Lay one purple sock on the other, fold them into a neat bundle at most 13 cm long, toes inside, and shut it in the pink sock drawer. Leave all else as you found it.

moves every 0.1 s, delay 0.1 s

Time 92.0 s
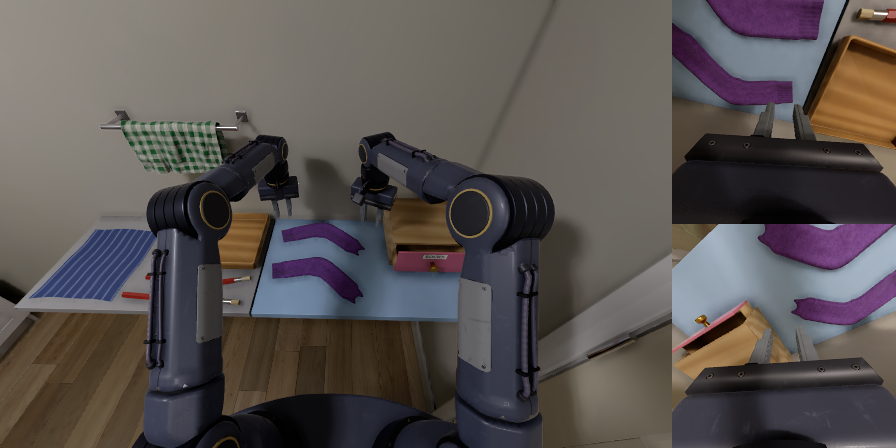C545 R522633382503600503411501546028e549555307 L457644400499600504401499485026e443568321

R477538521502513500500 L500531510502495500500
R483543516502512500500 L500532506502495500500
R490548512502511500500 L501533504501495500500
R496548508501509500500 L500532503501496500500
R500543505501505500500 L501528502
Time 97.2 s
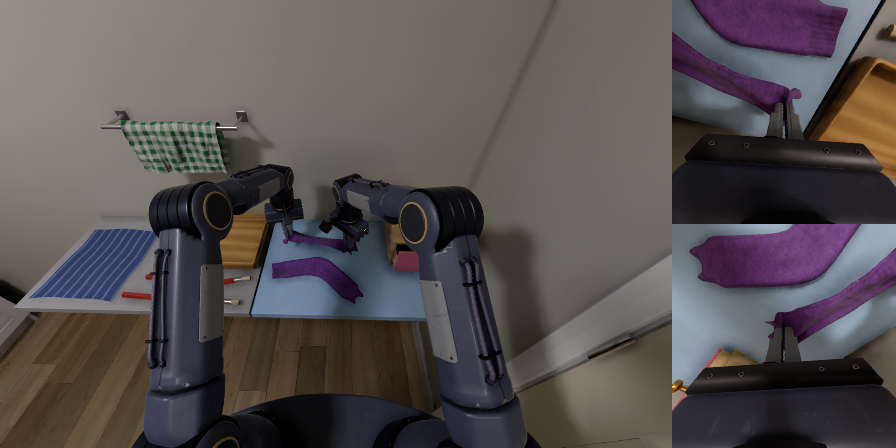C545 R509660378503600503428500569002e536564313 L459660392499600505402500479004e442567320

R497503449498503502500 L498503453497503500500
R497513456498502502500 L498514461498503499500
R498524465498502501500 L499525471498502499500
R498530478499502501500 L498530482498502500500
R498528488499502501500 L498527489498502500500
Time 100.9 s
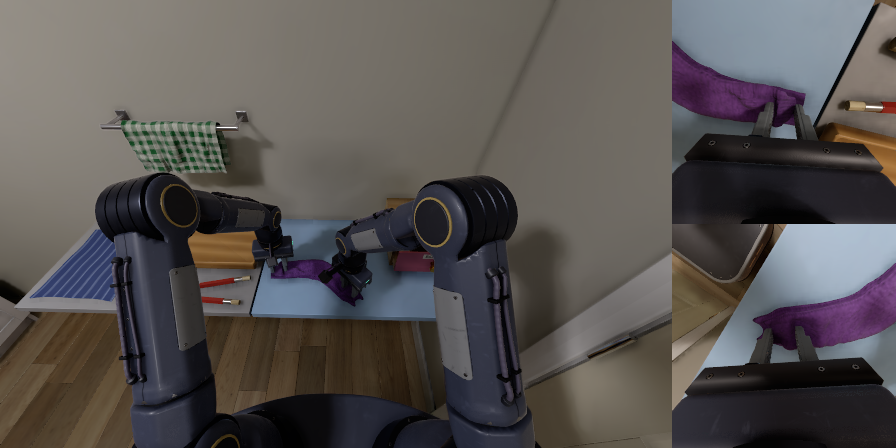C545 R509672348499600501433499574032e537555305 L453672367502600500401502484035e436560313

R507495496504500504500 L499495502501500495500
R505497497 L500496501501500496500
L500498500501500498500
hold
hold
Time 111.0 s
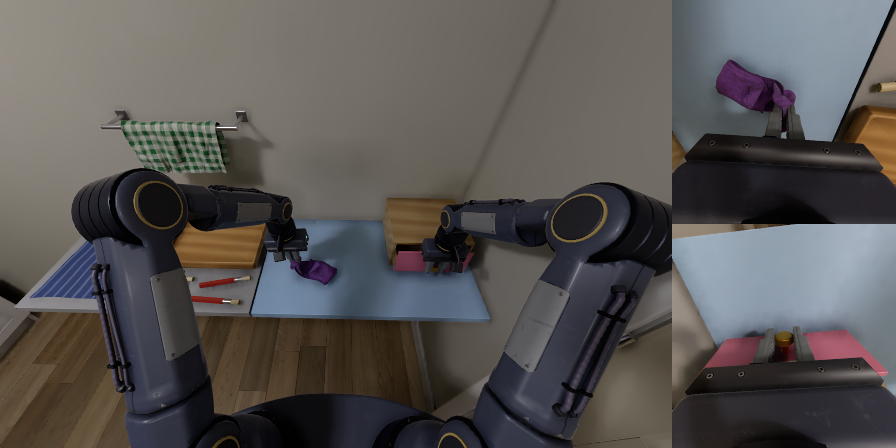C545 R572665360500600504400500503026e578554298 L469661367507600506400507506006e435555308

L527494497502508517500
L527498496502508517500
L527503496502509517500
L525509496502509517500
R500499498 L522513497502509517500
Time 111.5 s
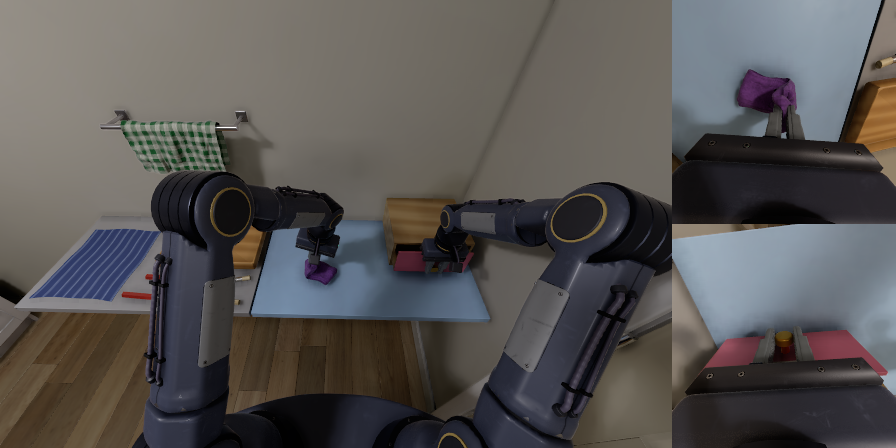C545 R572665360500600504400500503025e577554298 L482661366478597511405476520006e457555309

R500499494 L516516497502508516500
R499499487 L511517498502508516500
R499499478 L506515498502507514500
R499499471 L503511498502506512520
R499499465 L500504499501504507500
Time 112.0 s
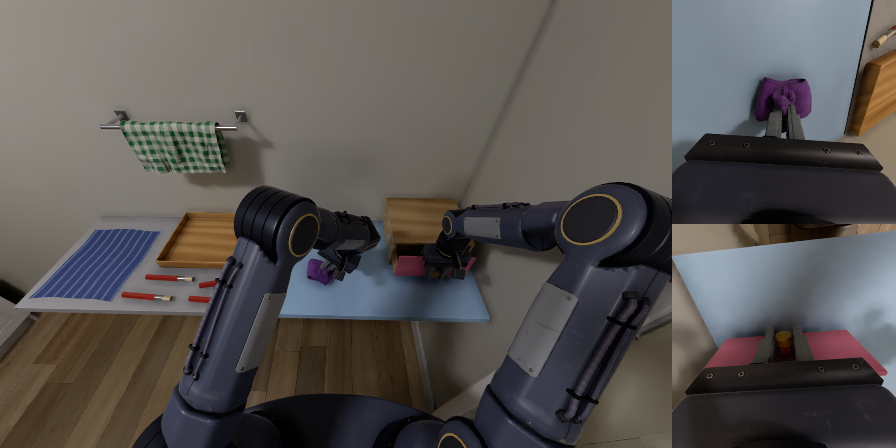C545 R572665354500600504400500503025e577552296 L489669365454587518419451531006e478563310

R499499461
R499499458 L499498499
R499499459 L500498499
R499499464 L500497499
R499499469 L501495498
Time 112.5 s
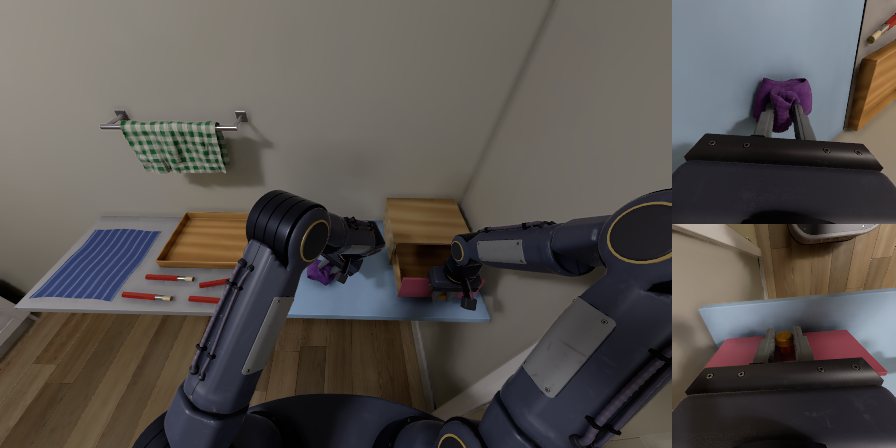C545 R571665335500600505400500503025e578546285 L489669365451585520422447533026e482565310

R499499476 L505488497
R499499483499500500521 L508480496
R499499491 L506470497
L499463498
R500498498 L485462504499499497500
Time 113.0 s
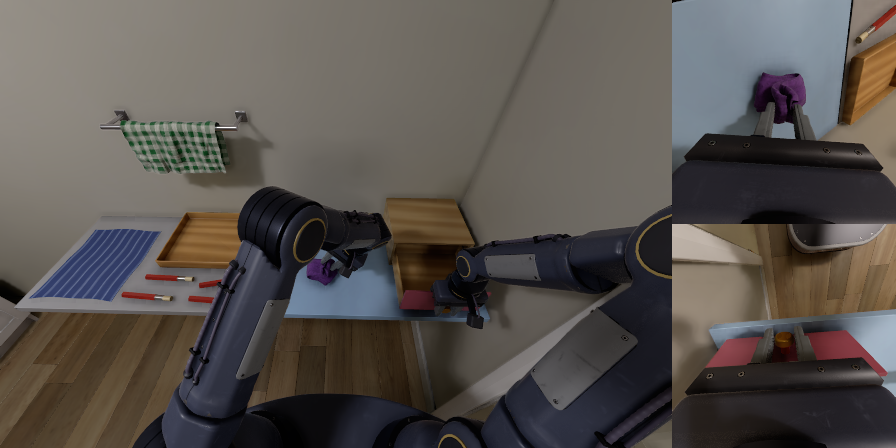C545 R571665327500600504400500503036e578543279 L492659364451585520422447533026e481561307

R499497499 L469467509498498493500
R499497500 L458477510497496490500
L453482509497496489500
L453487508497496489500
L452487508497496489500
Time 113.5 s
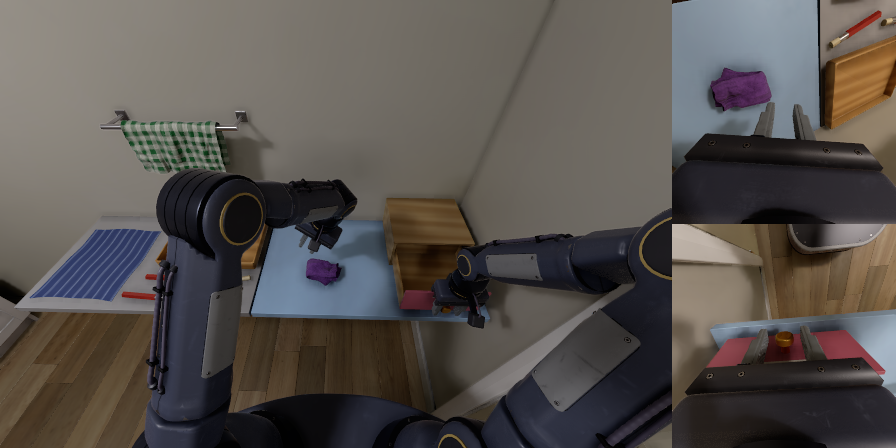C545 R571664327500600504400500503046e579543278 L474646369463592514414460531026e463551304

R499499499 L451487509496496489500
L452488508496496489500
L452488508497496489500
L454488507497497489500
L459488507497497488500
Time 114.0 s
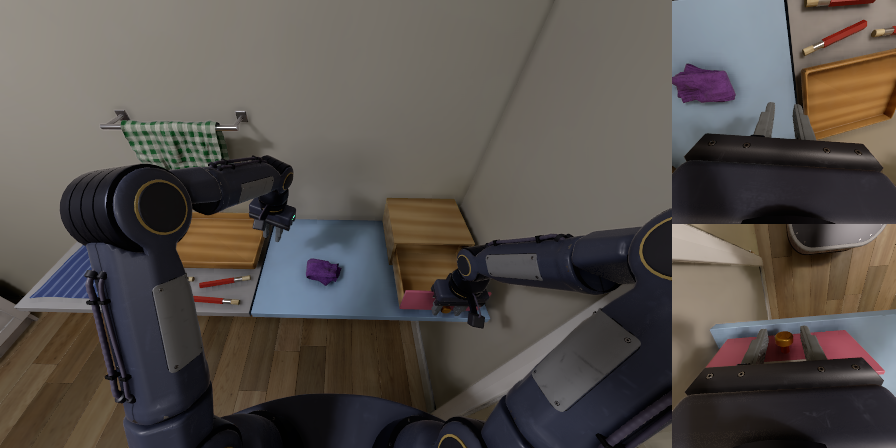C545 R571664327500600504400500503046e579543278 L450640373482598506405481526026e441549302

L468491505497496489500
L477493503497496490500
L485495502497497492500
L492497501
hold
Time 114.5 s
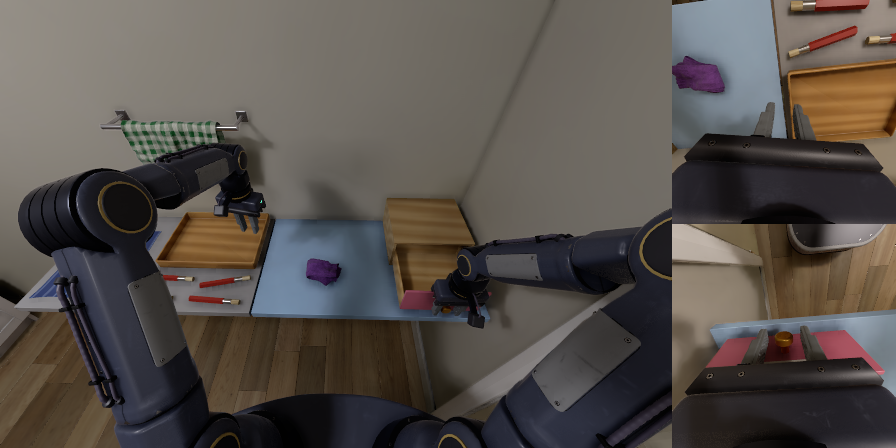C545 R571664327500600504400500503046e579543278 L436636376499600500402500521026e429551302

L500499499500500499500
hold
hold
R498490499
R494479499500499500500
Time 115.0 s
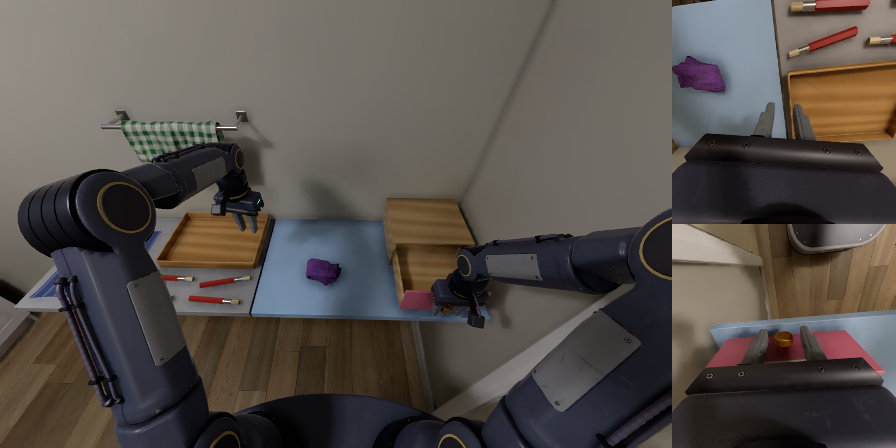C545 R571664327500600504400500503046e579543278 L436636376501600500402501521026e429552302

R484470500500495500500
R473467502500490500500
R461471503500486500500
R453478503499484500500
R447483506499483500500
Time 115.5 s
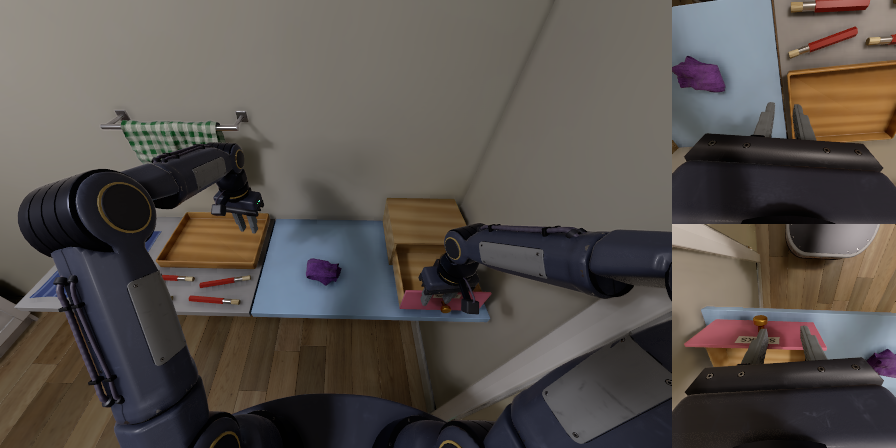C545 R558649328500600504401500487046e577539270 L436636376500600500402501521026e429552302

R446487509500483500540
R448492514500484500540
R449496520499483500540
R452501526499483500540
R455504530500483500540
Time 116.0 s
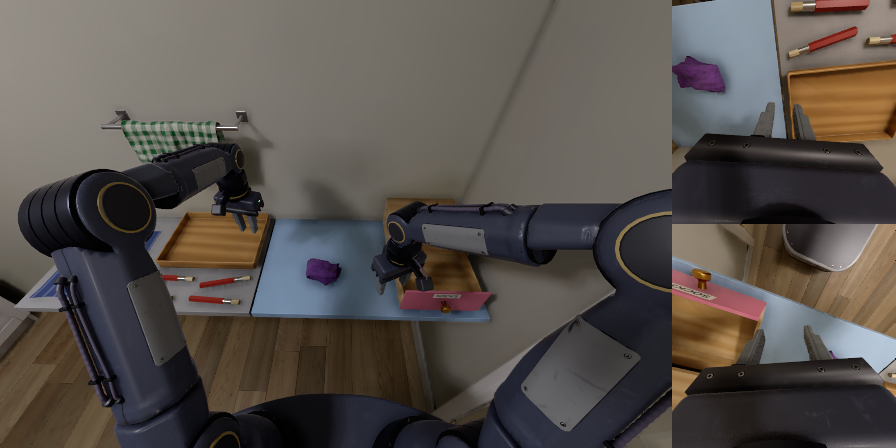C545 R531645336500600502409501458063e569540280 L436636376500600500402501521026e429552302

R456505532500483500540
R456506532500483501500
R457506532500483501500
R457507532500483500500
R456511531500483500500
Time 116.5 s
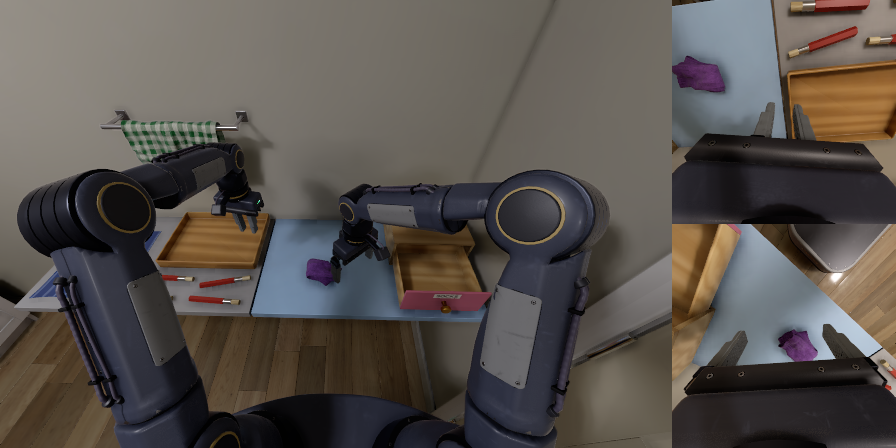C545 R508648353499600501427500432110e556549300 L436636376500600500402501521026e429551302

R459516527500484500500
R467520521500483500500
R475522515501483500500
R484519509501485500500
R490514505500488500500
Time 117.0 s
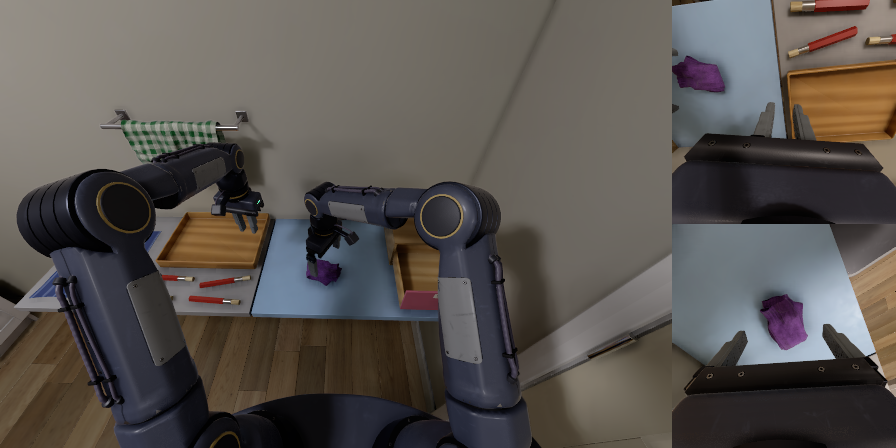C545 R489658365500600500453500412110e541566316 L436636376501600500402501521026e429551302

R496507502
R499502500500498501500
hold
hold
hold
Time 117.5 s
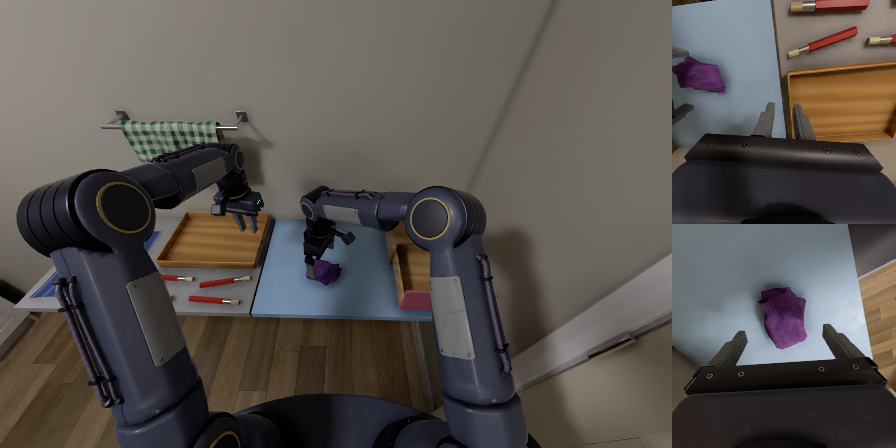C545 R488660366499600499458499409110e540568317 L436636376501600500402501521026e429551302

hold
R502499499
hold
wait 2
R499509500
R497519500
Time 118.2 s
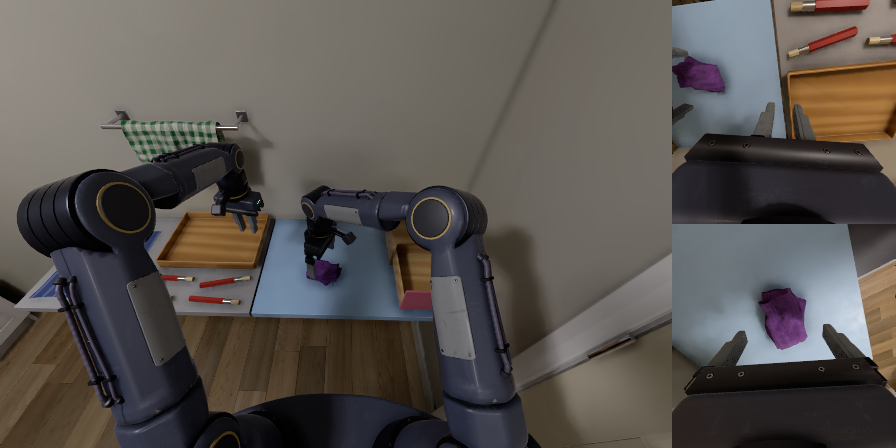C545 R488662366499600499458499409110e540568318 L436636376501600500402501521026e429551302

R498527500
R499529500501500500460
R500526499501500500460
R500517499500500500460
R501509499
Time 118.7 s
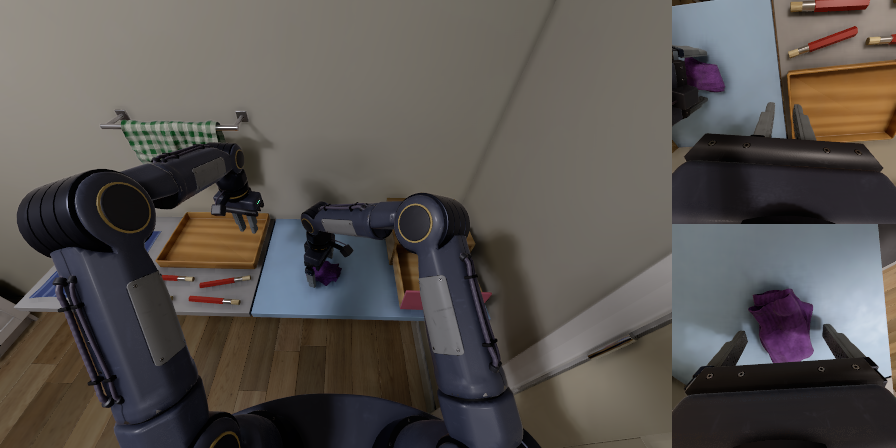C545 R487674366500600500458500409110e537574320 L436636376501600500402501521026e429551302

R501502499500500500460
R500499499501500500460
R500499499501500500460
R500499499500500500490
R501499499500500500490
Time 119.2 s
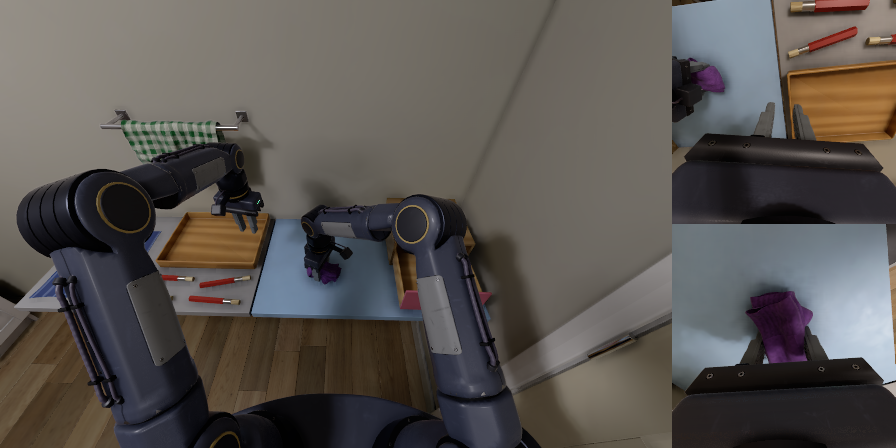C545 R487676366500600500458500409042e536575321 L436636376501600500402501521026e429551302

R501499499500500500490
R501499499500500500490
R500499499500500500490
hold
hold
R501499499500500501490
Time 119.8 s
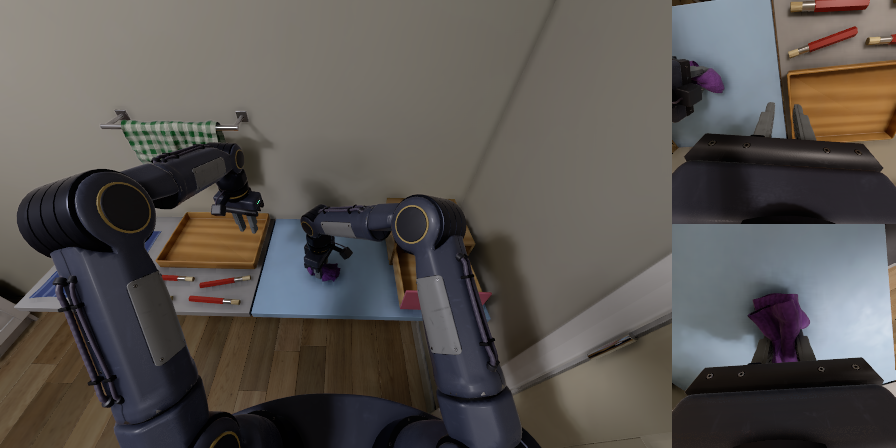C545 R487675366500600500458500409028e536575321 L436636376501600500402501521026e429551302

R501499499500500501490
R501500499500500500490
R501500499500500500490
R501500499500500500490
hold
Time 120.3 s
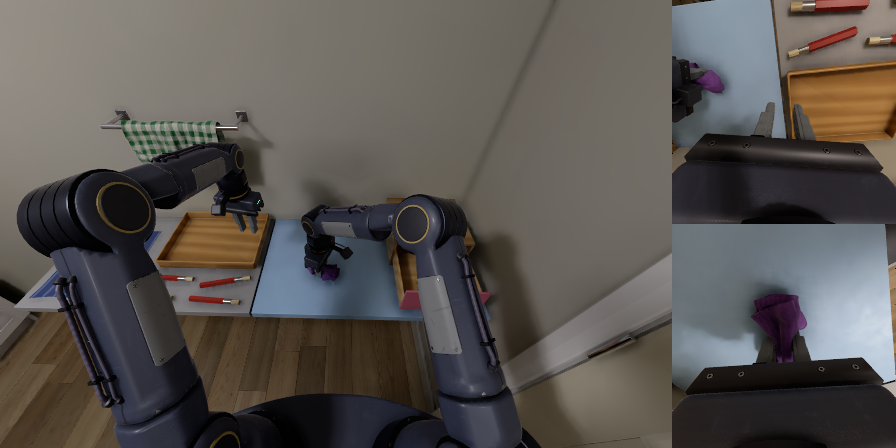C545 R487676366499600500458500409015e537575321 L436636376501600500402501521026e429551302

R500499499500500500493
R501498499500500500493
R502489499500500500493
R505478499500501500500
R507465498500505500500
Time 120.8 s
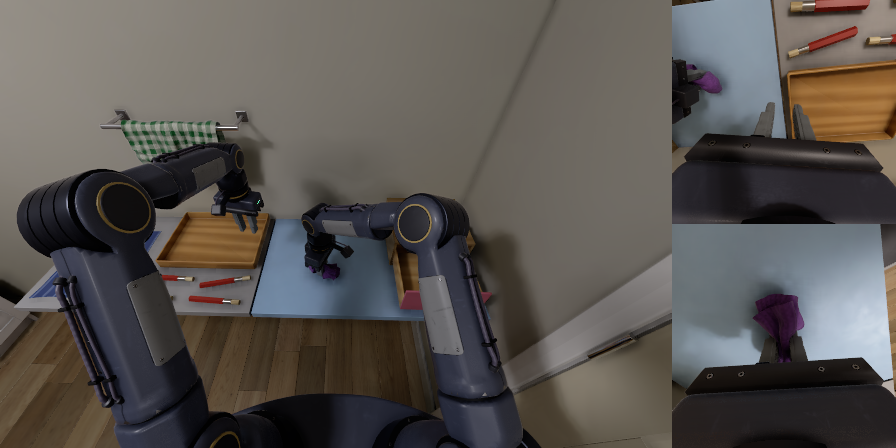C545 R488673366500600500458500409014e537574321 L436636376501600500402501521026e429551302

R510456497500511500500
R515449497500516500500e516475484
R523451496500518500500
R535457495500519500500
R545467492500520500500
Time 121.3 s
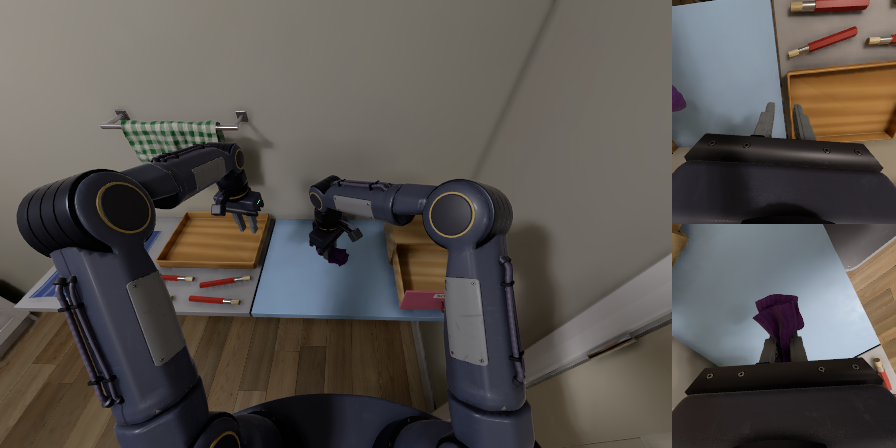C545 R496650365499600500438500422014e544562313 L436636376501600500402501521026e429551302

R552482491499520500500
R556491491499520500500
R556497491499519499500
R557498490500519499500
R556499490500519500500
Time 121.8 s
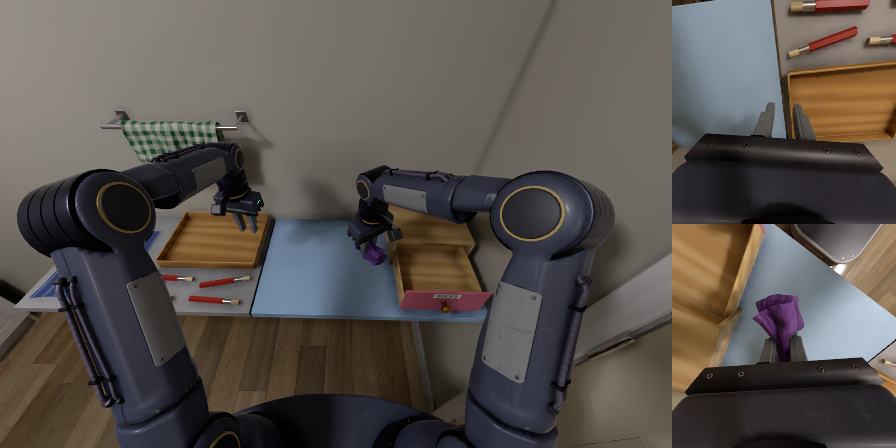C545 R523643361500600500415500448013e560551301 L436636376501600500402501521026e429551302

R556499490500519500500
R558498491500520500500
R557498491500519499500
R556500491500519499500
R554503490500519500500
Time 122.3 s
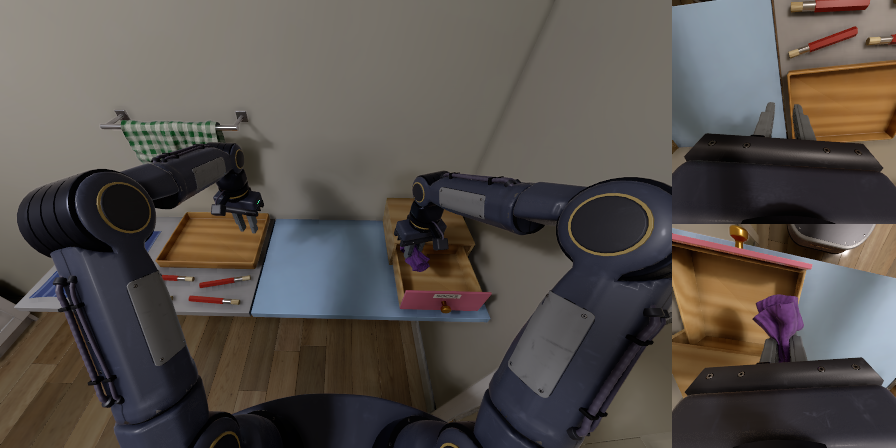C545 R553642356500600500402500479013e571546291 L436636376501600500402501521026e429551302

R547507491500517500500
R536512493500514499500
R521515497500509499500
R510514498
R503509499
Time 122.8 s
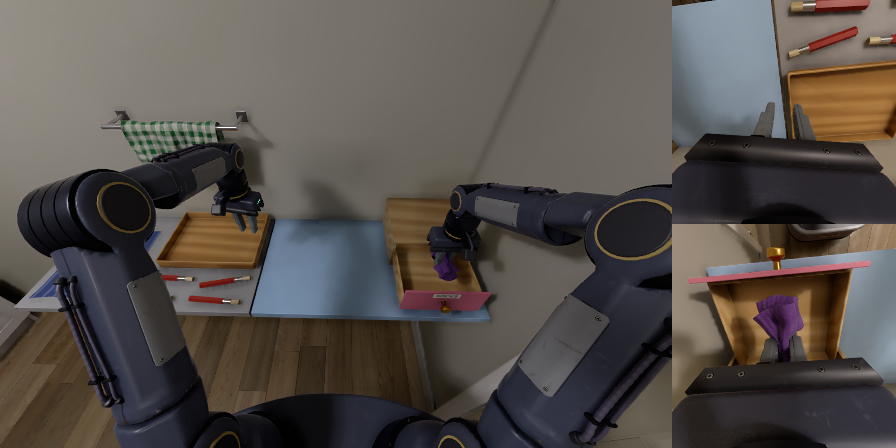C545 R572648353500600500400500503013e577546287 L436636376501600500402501521026e429551302

hold
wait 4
R499499499
hold
hold
hold
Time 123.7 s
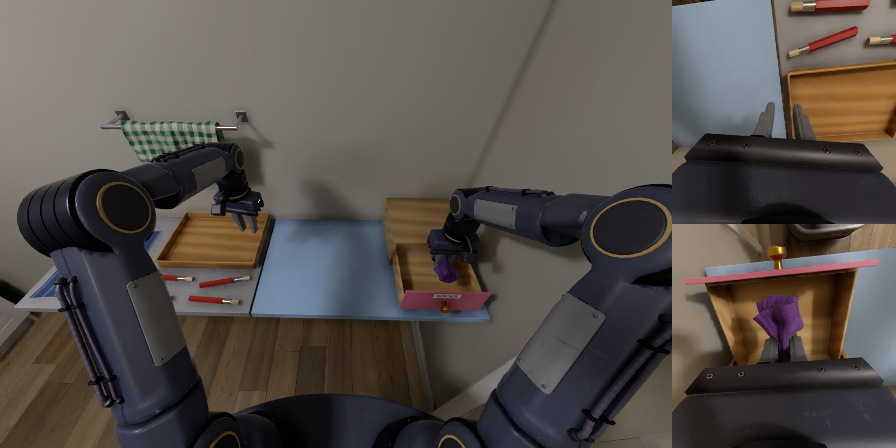C545 R572650353500600500400500503013e577547288 L436636376501600500402501521026e429551302

hold
R500499499
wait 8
R500508499
R500518499
R500529499
R500536499
R501535499
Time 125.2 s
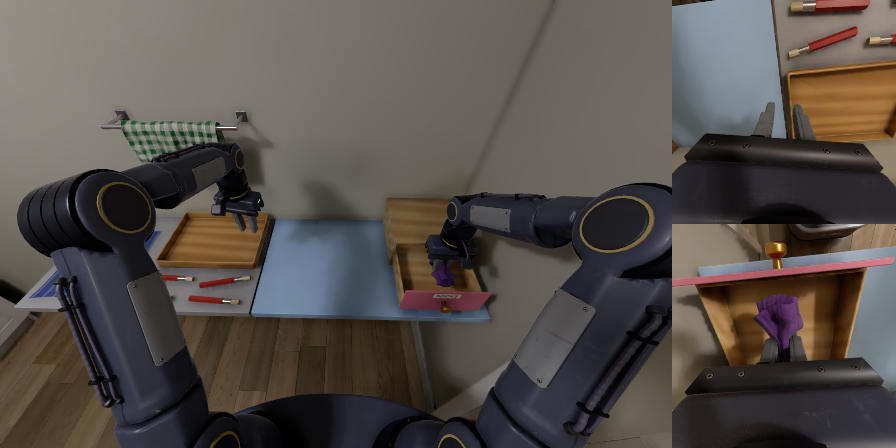C545 R572656353500600500400500503013e577549292 L436636376501600500402501521026e429551302

R500530498500500500540
R500521499500500500540 L500499499
R500514499500500500540
R501507499501501500540
R500502499501501500540
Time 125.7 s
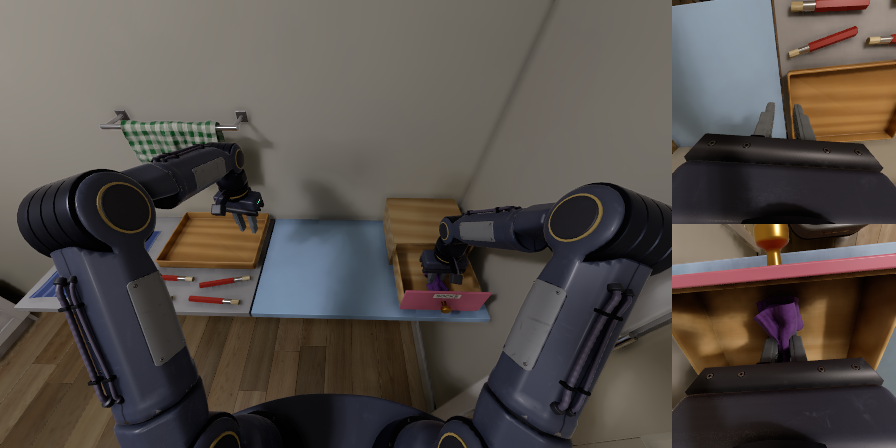C545 R572671353500600499400500502021e578555299 L436636376501600500402501521026e429551302

R500499499500500500540
R500499500500500500540
R500499500500500500533
R500499499
hold
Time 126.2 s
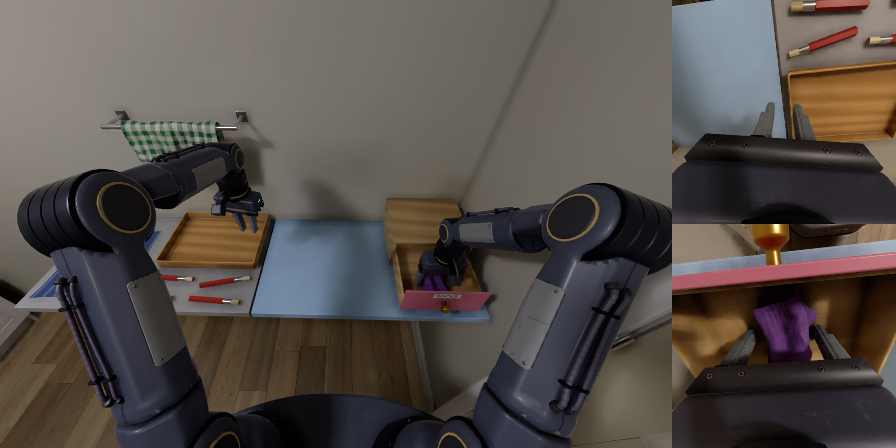C545 R572671353500600500400500503092e578555300 L436636376501600500402501521026e429551302

hold
hold
hold
R500490499
R500479499
R500466500
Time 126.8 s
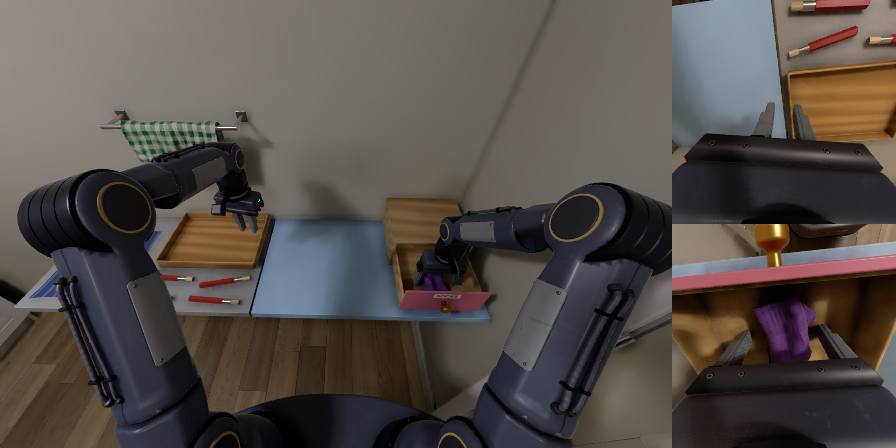C545 R572669353500600500400500503096e578555299 L436636376500600500402501521026e429551302

R499459499
R499452498
R499452492
R500464476
R499482459500500500460
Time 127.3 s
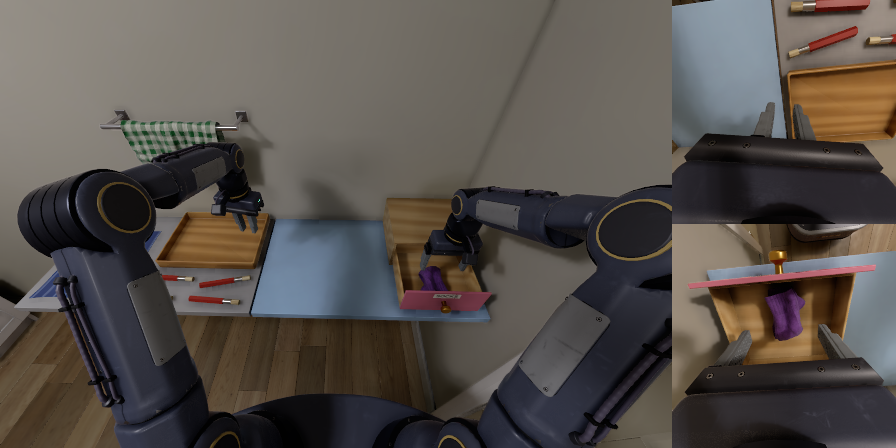C545 R572647351500600500400500503096e577546287 L436636376501600500402501521026e429552302

R499494449500500500460
R499501449500500500460
R499512463
R499521478499500500460
R500522490499500500460
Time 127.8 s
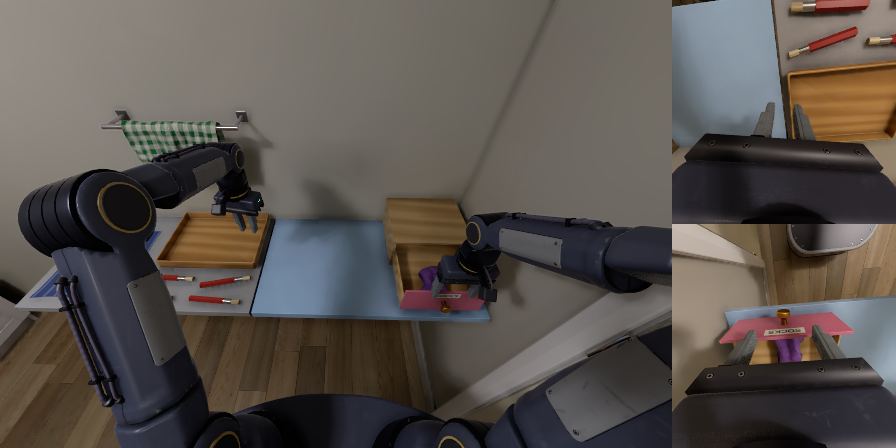C545 R571647329500600501400500503072e578539269 L436636376501600500402501521026e429552303

R500517496499500500468
R500509498
hold
hold
hold
hold
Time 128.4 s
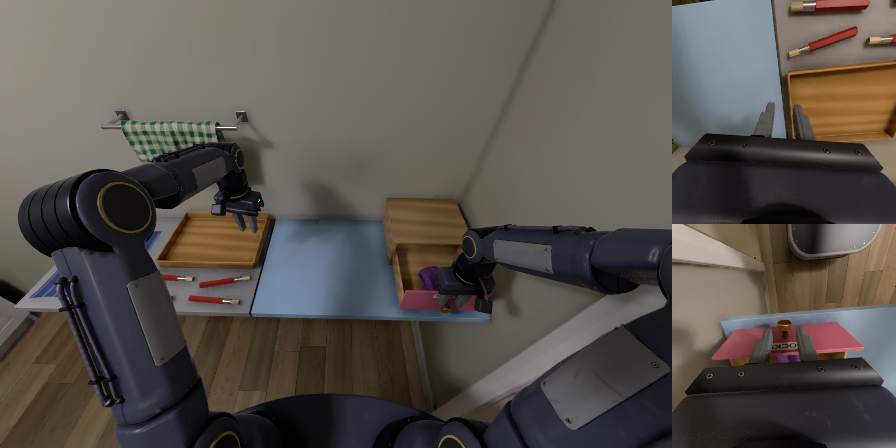C545 R571654328500600499400500503033e579540272 L436636376501600500402501521026e429552302

hold
R500500504
R500500508
R500500512
R500499515
R500499520
R500499527
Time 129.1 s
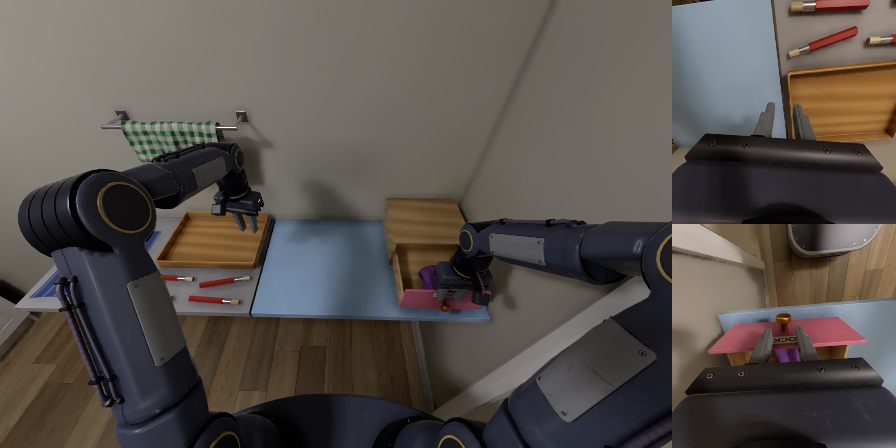C545 R571654332500600499400500503033e578542276 L436636376501600500402501521026e429552302

R501499532
R501499535
R501499536
R501499534e502513523
R501499532501500500500
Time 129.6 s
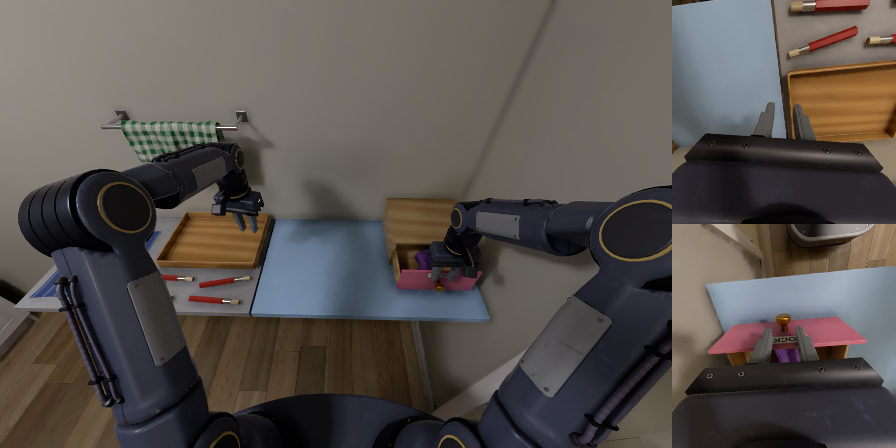C545 R572654350500600499400500503033e578548290 L436636376500600500402501521026e429551302

R501499531
R500499527
R500499522
R500499517
R500499513
